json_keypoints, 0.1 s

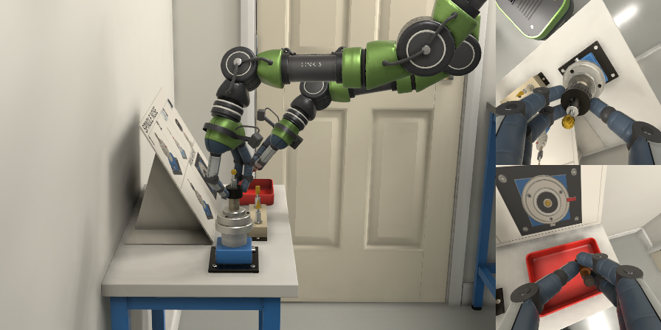R 527 -324 88, 52 -37 -77, -37 -91 19, 0, tips 0 -7 145, 12 7 146, -12 10 147. L 635 69 157, -12 -11 -99, 73 66 -17, 24, tips 0 20 144, 12 -24 148, -12 -18 146. Base. Camera 789 1486 626, -13 -95 -28, -99 13 0
{"right": {"points": [464.5, -279.6, 180.2, 530.7, -314.6, 85.9, 523.4, -332.9, 89.6], "thumb": [0.0, -7.1, 145.1], "index": [11.5, 6.7, 146.4], "middle": [-11.5, 10.0, 147.3]}, "left": {"points": [649.9, 82.8, 275.5, 651.3, 83.5, 153.5, 619.4, 54.7, 160.8], "thumb": [0.0, 20.1, 143.7], "index": [11.5, -23.7, 147.5], "middle": [-11.5, -17.5, 146.3]}, "base": [0.0, 0.0, 0.000]}

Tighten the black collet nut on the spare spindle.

{"right": {"points": [461.0, -280.9, 178.1, 530.5, -313.4, 85.3, 523.6, -331.9, 88.7], "thumb": [0.0, -3.2, 143.3], "index": [11.5, 4.8, 145.6], "middle": [-11.5, 4.4, 145.3]}, "left": {"points": [647.6, 85.4, 275.1, 648.8, 86.6, 152.9, 615.0, 56.4, 161.0], "thumb": [0.0, 22.1, 143.7], "index": [11.5, -25.7, 147.5], "middle": [-11.5, -19.5, 146.3]}, "base": [0.0, -0.1, 0.000]}
